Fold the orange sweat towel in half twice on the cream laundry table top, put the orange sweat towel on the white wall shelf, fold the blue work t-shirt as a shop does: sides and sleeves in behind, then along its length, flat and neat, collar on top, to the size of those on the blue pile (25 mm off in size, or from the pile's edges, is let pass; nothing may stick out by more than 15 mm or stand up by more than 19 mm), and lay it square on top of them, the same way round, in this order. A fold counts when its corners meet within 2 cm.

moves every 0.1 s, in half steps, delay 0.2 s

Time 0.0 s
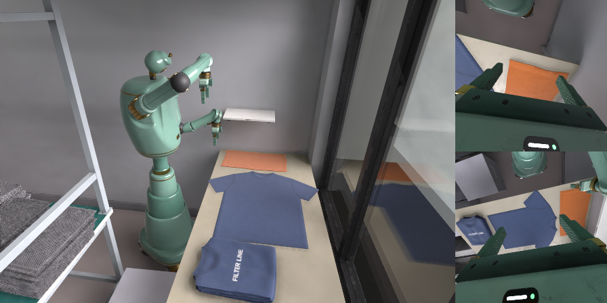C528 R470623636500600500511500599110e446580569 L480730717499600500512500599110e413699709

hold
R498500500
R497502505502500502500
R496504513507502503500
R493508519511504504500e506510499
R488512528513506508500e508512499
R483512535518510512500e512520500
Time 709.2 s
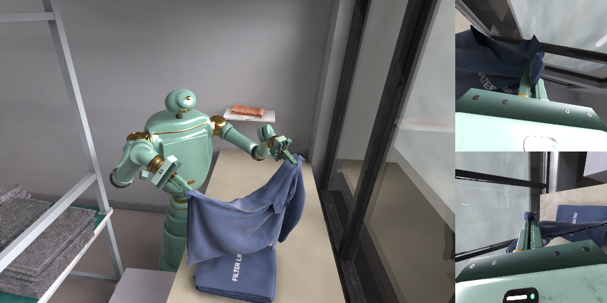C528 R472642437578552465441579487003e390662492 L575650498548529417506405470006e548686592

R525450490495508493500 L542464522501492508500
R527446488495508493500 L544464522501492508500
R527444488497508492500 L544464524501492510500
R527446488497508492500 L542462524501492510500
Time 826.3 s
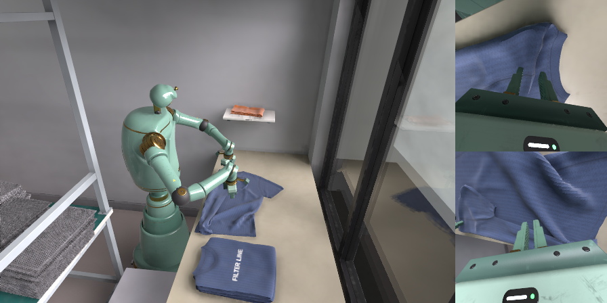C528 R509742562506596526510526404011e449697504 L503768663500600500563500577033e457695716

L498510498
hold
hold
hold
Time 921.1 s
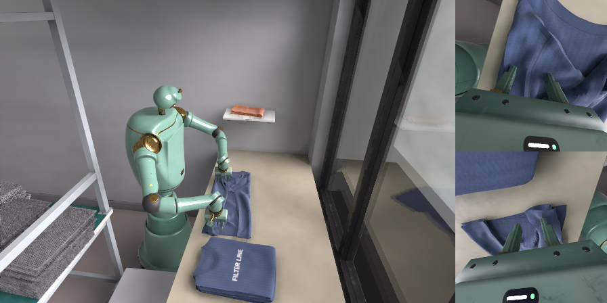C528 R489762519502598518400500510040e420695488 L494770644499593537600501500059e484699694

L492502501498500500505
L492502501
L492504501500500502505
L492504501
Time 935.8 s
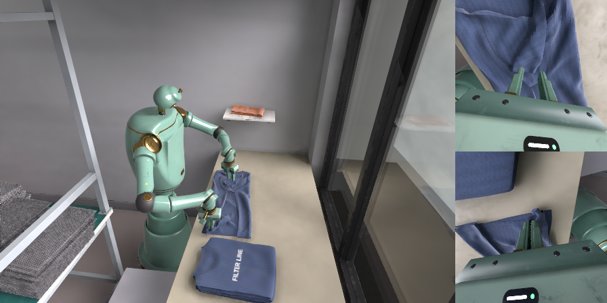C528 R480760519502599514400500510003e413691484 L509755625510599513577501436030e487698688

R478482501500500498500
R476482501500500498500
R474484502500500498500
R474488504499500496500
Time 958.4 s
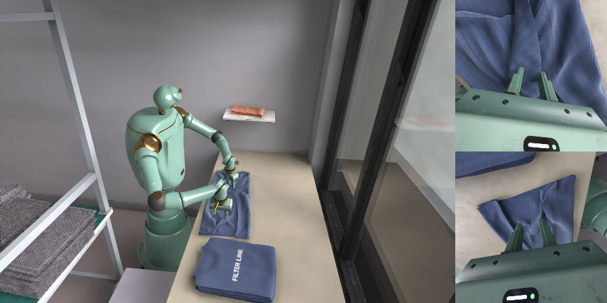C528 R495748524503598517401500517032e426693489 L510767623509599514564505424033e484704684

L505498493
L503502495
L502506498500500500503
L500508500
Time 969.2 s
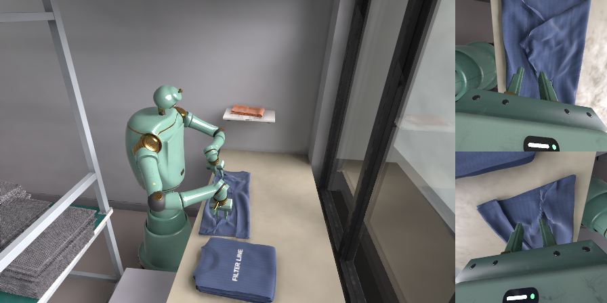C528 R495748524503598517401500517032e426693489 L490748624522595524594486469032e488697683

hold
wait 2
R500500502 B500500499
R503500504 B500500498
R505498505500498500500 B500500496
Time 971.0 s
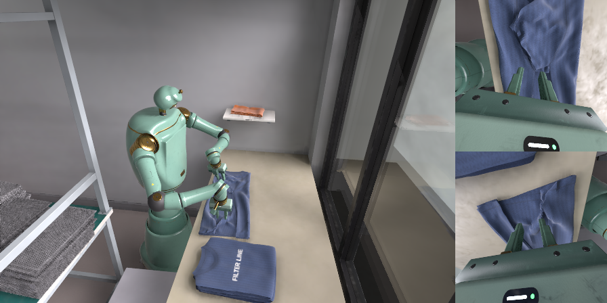C528 R495748524503598517401500516032e425696493 L493747613523595522591487460032e497696672

R523500531500492500500 B502501478
R521498531500492500500 B502501477
R520498529500490498500 B503502476
R523498531500490498500 B503502476
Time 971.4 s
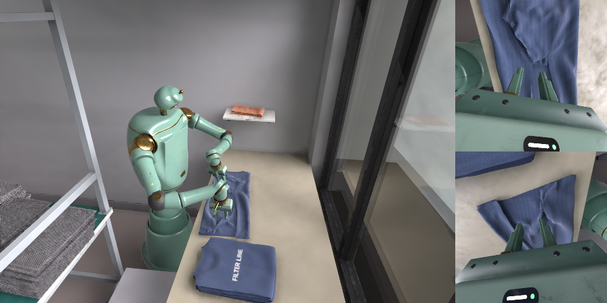C528 R495748524503598518401500517032e424697495 L493747606525595520587487453032e502696665

R525498533500490500500 B503501476
R523500533500490500500 B503501476
R523500533500492500500 B503502476
R525498533500492500500 B503502476
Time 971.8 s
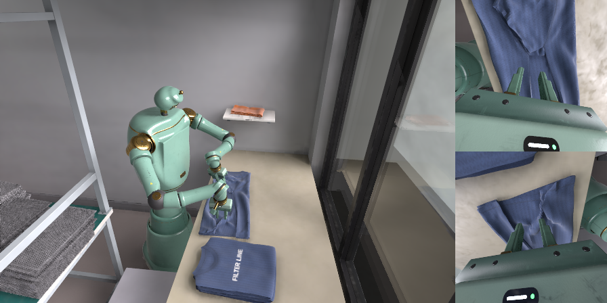C528 R495748524503598518401500516032e423698498 L494747600526595518584487447032e506696658

R525498533500490500500 B503501476
R521500531500490500500 B503501476
R520498529500492498500 B503501477
R522498529500492498500 B503501478
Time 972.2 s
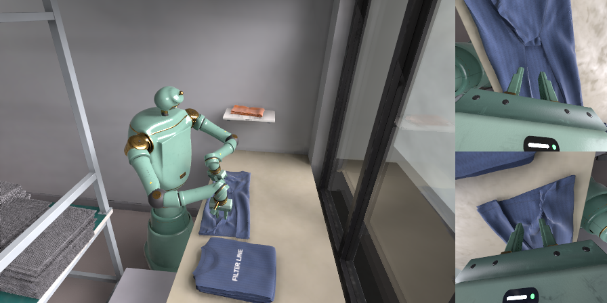C528 R495749524503598518401500517032e422698500 L494748592527595516579487441032e510696650

R522498529500492500500 B502502478
R520500527500492500500 B502502479
R518500526500492500500 B502501480
R518498524500492500500 B502501482
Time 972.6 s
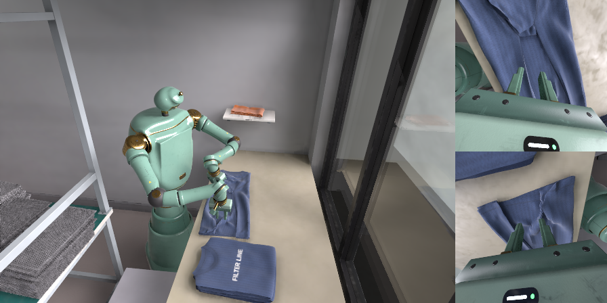C528 R495748524503598518402500517032e422698503 L493747587528595514575487436032e513696642

R515498522498494500500 B502501483
R515498522498494498500 B502501484
R515498520500494498500 B502501485
R512500516500496500500 B502501487
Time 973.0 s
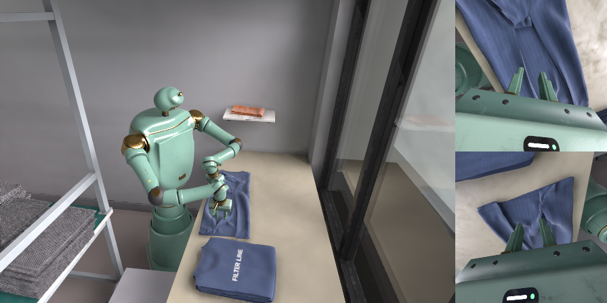C528 R495748524503599517402500517032e421698505 L492748582529595513572487432032e516696636

R510500515500496500500 B502501489
R508500515500496500500 B501500490
R508498511500496500500 B501500492
R505498507 B501501494
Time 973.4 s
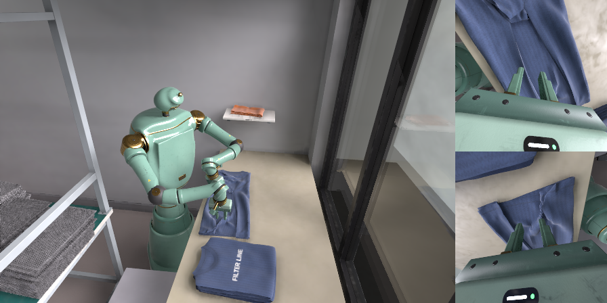C528 R495748523503598517402500518032e421698506 L492748579529595512570487430032e517696632

R505498507 B500501495
hold
hold
hold
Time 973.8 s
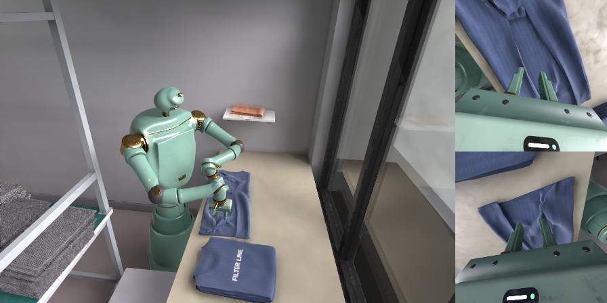C528 R495748524503598517402500518032e421697507 L491748578530595511569487429032e517696631

hold
hold
hold
R504500499500496498500 L497498496500502500500
R508500497497492496500 L497498490502506500500e500492488
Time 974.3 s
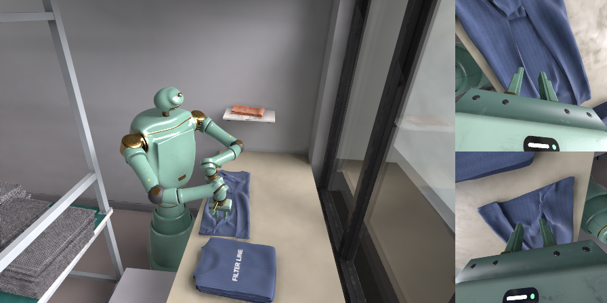C528 R495748523503598517402500518032e421697507 L491748578530595511569487429032e517696631

R514500496495486495500 L493498483502510500500e497488480
R520500495495480495500 L493498477504514499500e495490477
R523500495495476493500 L492498471504516501500e490496473
R525500492493474491500 L491500469504518501500e486502474
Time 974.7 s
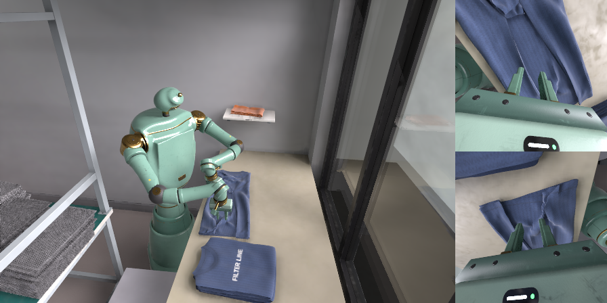C528 R497748523504599515401503510032e423697509 L490747575530595511565488425032e516695627

R527500492492474489500 L489498467504518499500e482506474
R525502490492472489500 L489498467504520499500
R523504493492472489500 L489498467504520501500
R523502493492474489500 L489498469504518501500
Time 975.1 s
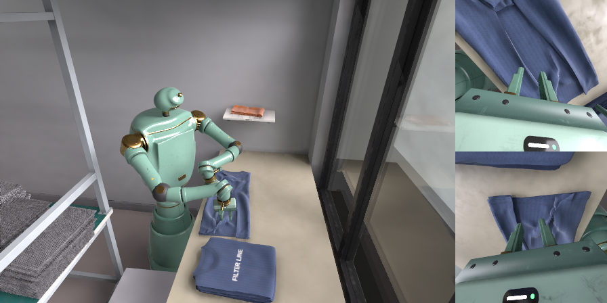C528 R503749521509599512401510487032e426697512 L488747567532594510552492415032e513696621

R523502493493474491500 L489498469504518499500e484496474
R523502493493472491500 L489500467504520499500e488490471
R521502495492472489500 L491500467504520501500e486494474
R519502493492472489500 L491498469504518501500e483502478
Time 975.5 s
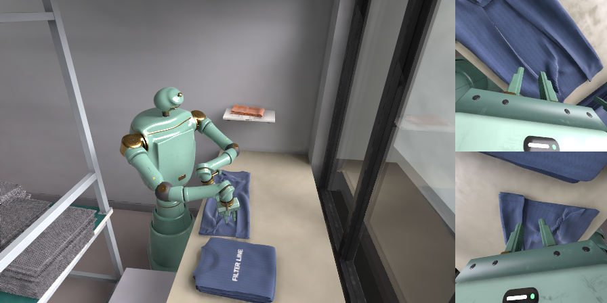C528 R508750519513599509406515469032e429696514 L486747561532594510542495409032e509695615

R519502493494474489500 L489498469504518501500
R518502495495474491500 L489500469504520499500
R516502496493474491500 L491498469502520498500
R515502494491476491500 L491498469502522498503
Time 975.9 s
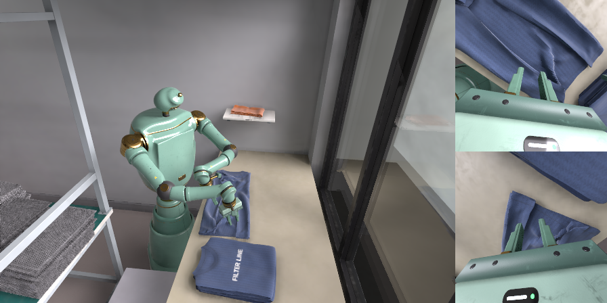C528 R512750518518598508416520449032e430697515 L484747554533594509528499404032e505696610

R513504494493478493500 L493500469501526496500
R513504494493480495500 L493500467499528492500
R513504494493482495500 L493502467499528490500
R512504496493482495500 L493504467499528490500
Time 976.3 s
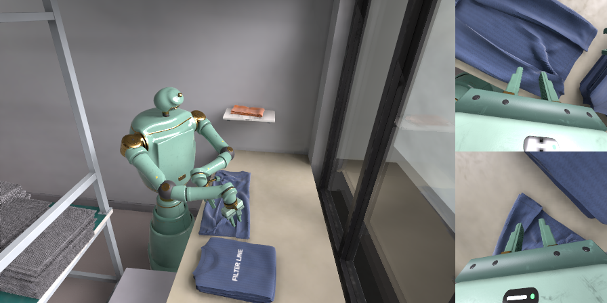C528 R515751516522597506428521434032e431696516 L483747547537593504511500401035e500698606

R511504494493482493500 L493504467499530492500
R511504494491482493500 L493506467499530492503
R511504494491482495500 L493506467499530492500
R511504494493480495500 L493508469499528490500
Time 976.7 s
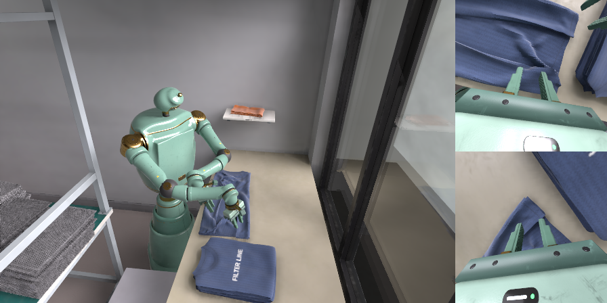C528 R518753515525597505439520423032e432696517 L482748539542590495489500401035e495700604

R511504494493480495500 L491510469499528490500
R511504494493482495500 L491510467499530492500
R509506495493482495500 L493510467499530492500
R510506497493482495503 L493510467499528492503
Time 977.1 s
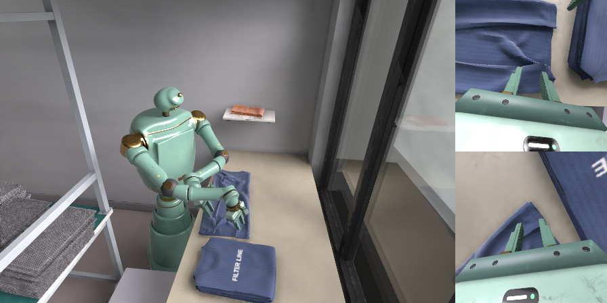C528 R521754514528596503451517414032e434695519 L480750532547587486468502405038e492700602

R508506497493482495500 L491510467499528492500
R508504497493480493500 L493512469499530492500
R505506495491480495500 L493514469499530492500
R505508495491482495500 L493514469499528492500
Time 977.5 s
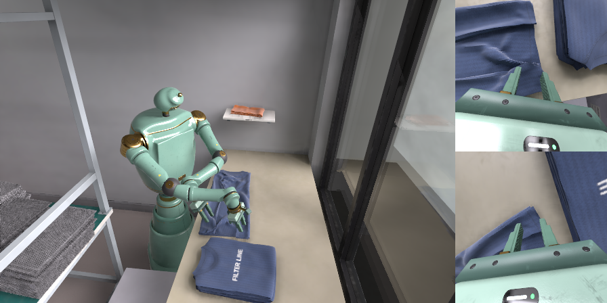C528 R523755513531595503465514408035e434696520 L478753525548584475448504415041e490699600

R506506497493484495500 L494512473499526492500
R502506498495486495500 L493510477499522494500
R502504498495490497500 L493508483499516496500
R500502498498492498500 L496504486500512498500
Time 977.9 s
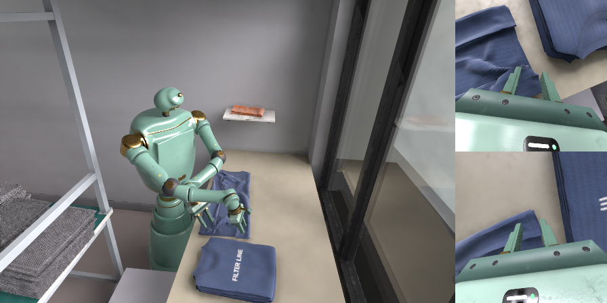C528 R524757512534594502478510403035e434696520 L477756518547582466432508427041e489698598

hold
L500500500498502500500
hold
hold
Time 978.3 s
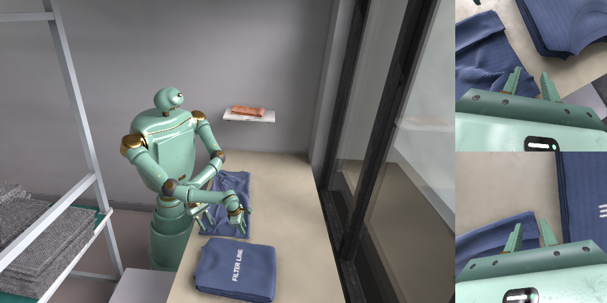C528 R524758511535594502483509402035e434696520 L476757516545581462427509432041e488698598

R498502502 L496502503500500500503
R497508505 L494506503
R495512507 L490512503
R493516509 L489518506
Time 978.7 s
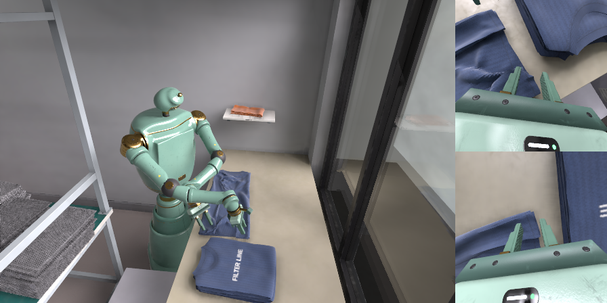C528 R524758512535594502483509402035e434697520 L476758516545581462427509432044e488698598

R491520509 L489522508
R493524507 L493522505
R497526505 L496524503
R498526502 L498526502
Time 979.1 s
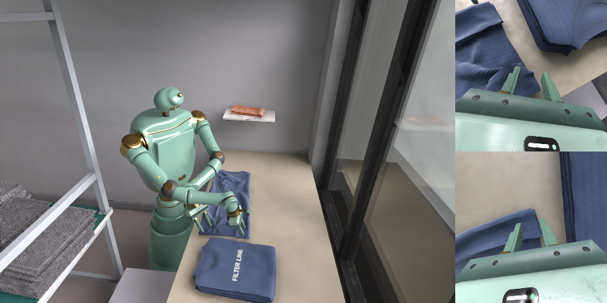C528 R523762513535594502483509402035e432699520 L474762517545581462427509432044e486701598

R498522502 L498524502
R498520500 L498520500
R500516500 L498516500
R500510500 L500510500
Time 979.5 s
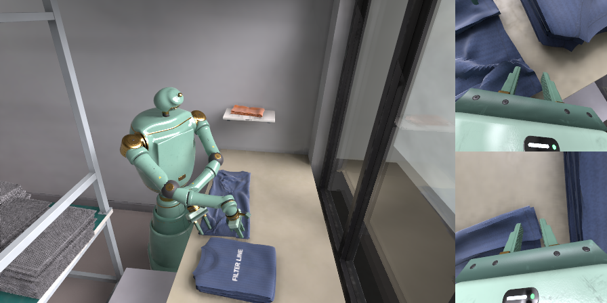C528 R522768514535594503483509402035e433701523 L474767517545581462427509432044e484702598

R500504500
L498500502
L498500502
hold
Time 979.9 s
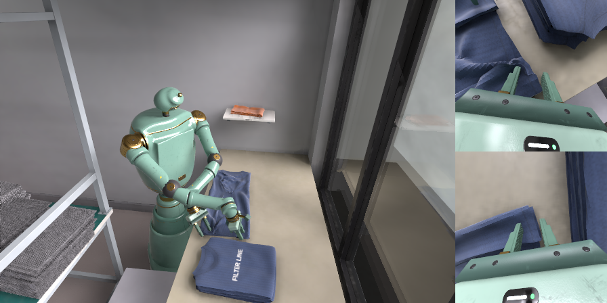C528 R522770513535594502483509402035e434701523 L474769517545581462427509432044e484703598

L500500500
L500502500
L500504500
L500504500
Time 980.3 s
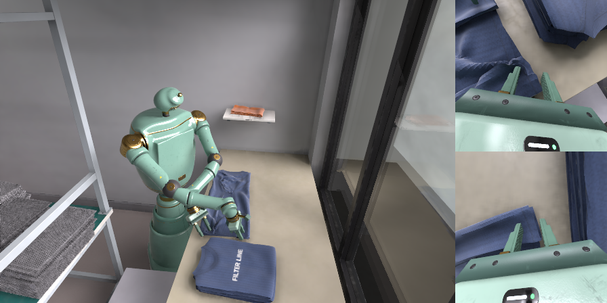C528 R522770514535594502483509402035e434701523 L474769517545581462427509432044e484703598

L500504500
L500504502
L500506502
hold
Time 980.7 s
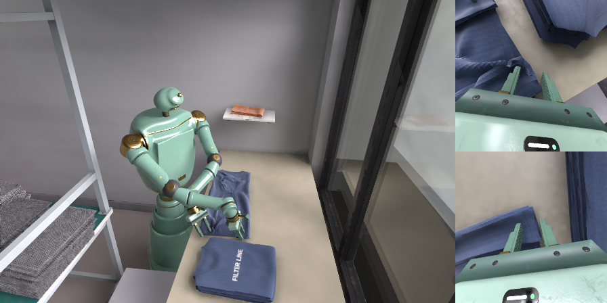C528 R522770514535594502483509402035e434701523 L474770517545580462427508432044e483703598

R500500502
L500504502500500502500
hold
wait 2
R500500500
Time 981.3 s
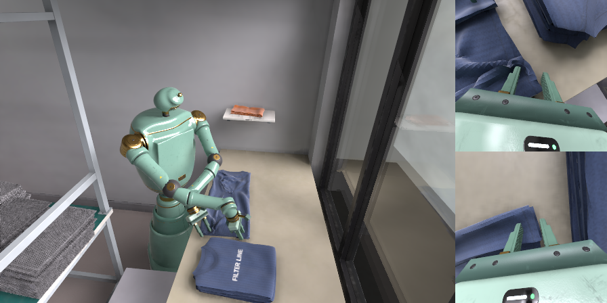C528 R522770514535594502483509402035e434701524 L474770517545581461427508432044e484703599

R500502500
R500504500
R498506500
R498508500
R500506500
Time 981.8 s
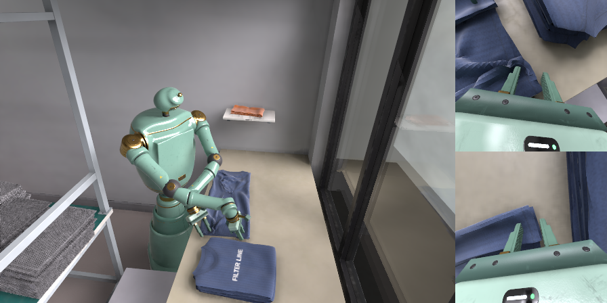C528 R522771514535594502483509402035e434701524 L474770517545581461427508432044e484703599

R500506500
R500506500
hold
hold
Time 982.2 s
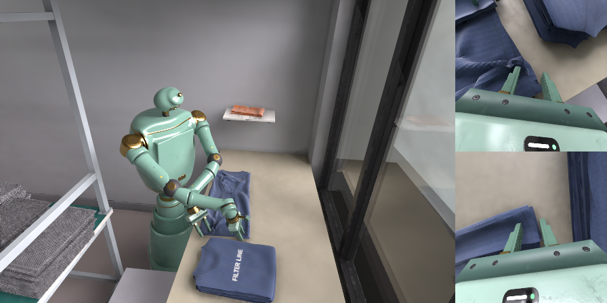C528 R522771514535594502483509402035e434701525 L474770517545580461427508432044e483703599

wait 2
L500504500500500500496
L502506502502500500500
L503506504502500500494
R500506500500500500500 L505506503502500500500
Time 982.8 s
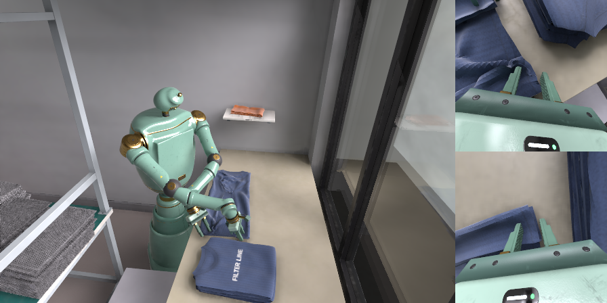C528 R522771514535594502483509402035e435701525 L474770517546580461427509432040e483703598

L505506503504500499495
L507506505504500497500
L505506503504500497495
L507506505504500497500
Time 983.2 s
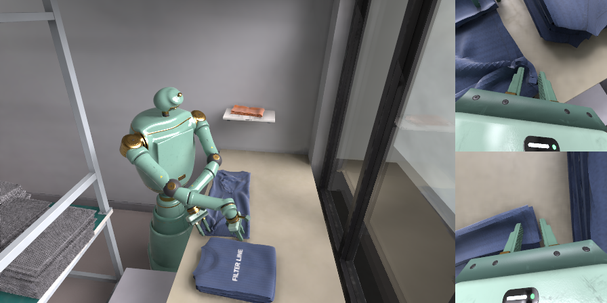C528 R522771514535594502483509402035e434701525 L474770518547580463427511432030e483703598

L507506505504500497494
L507506505506500497500
L507506505506500497494
L507506505506500497500
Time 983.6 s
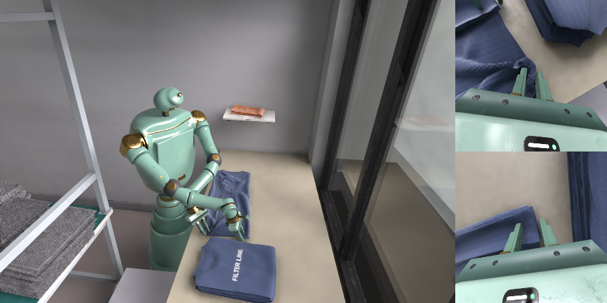C528 R522771514535594502483509402035e434701525 L475770519549580465427514433019e482703598

L507506505504500497495
L507506505
L505506503
hold
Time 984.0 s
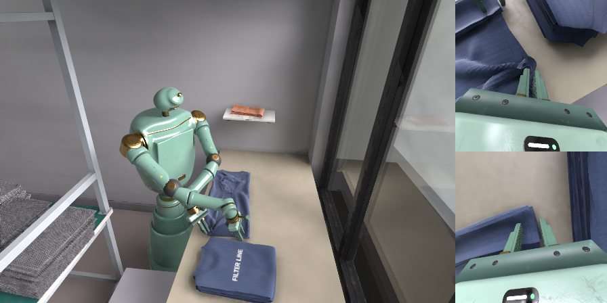C528 R522771514535594502483509402035e435701525 L476770519550580466428517433009e482703598

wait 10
L504508501
hold
L502506502
hold
hold
hold
hold
hold
hold
hold
hold
L504508501
hold
L502506502
hold
hold
hold
hold
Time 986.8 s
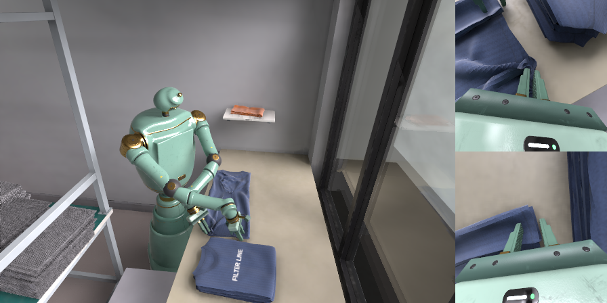C528 R522771514535594502483509402035e434701525 L476770520550580466428517433009e482703598

hold
hold
L504508501
hold
L502506502
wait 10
L504508501
hold
L502506502
hold
hold
hold
hold
hold
hold
R500506500500500500497
hold
R500508502502500500493
R501508504
R501508506504500499489
hold
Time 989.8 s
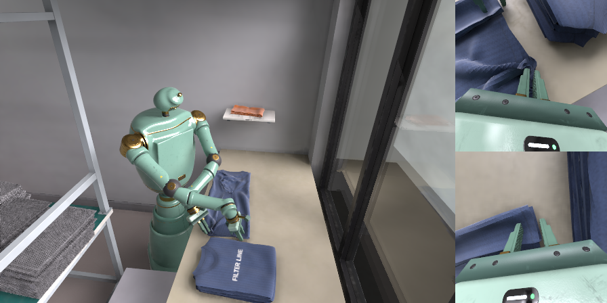C528 R522771514535593502483509402035e434701525 L476770520550580466428517433009e482703598

R499506504504500499495
R499506506504500501500
R499508504504500501496
R501508506506500499500
